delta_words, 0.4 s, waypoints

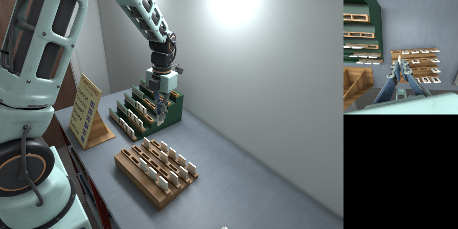R -22 470 646, -1 100 -1, 83 0 -55, 5. Base. Camera 1511, 3 58 81, 100 -5 0

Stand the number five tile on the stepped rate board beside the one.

R left 27 up 3 away 61 ccw 43 close 5 B500500500
